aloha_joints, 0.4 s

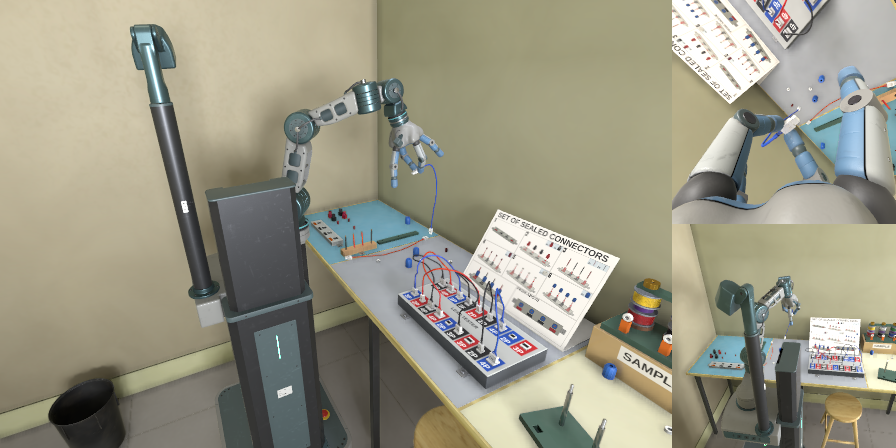R joints 85 41 6 72 -38 77 -89, -101 -551 406, -10 -37 -92, 99 1 -11, 7, tips 0 -13 157, 97 0 156, 0 13 156, -98 0 156. Torso joints 593. Base. Camera -1062 148 731, 84 -35 -40, -41 -91 -5
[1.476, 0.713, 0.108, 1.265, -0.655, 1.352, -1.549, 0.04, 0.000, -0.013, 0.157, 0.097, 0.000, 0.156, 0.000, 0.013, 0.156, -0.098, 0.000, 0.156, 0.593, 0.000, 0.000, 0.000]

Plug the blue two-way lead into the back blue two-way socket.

[1.215, 1.062, 0.172, 1.451, -0.236, 1.393, -2.050, 0.00, 0.000, -0.003, 0.151, 0.097, 0.000, 0.156, 0.000, -0.005, 0.147, -0.098, 0.000, 0.156, 0.592, 0.000, 0.000, 0.000]
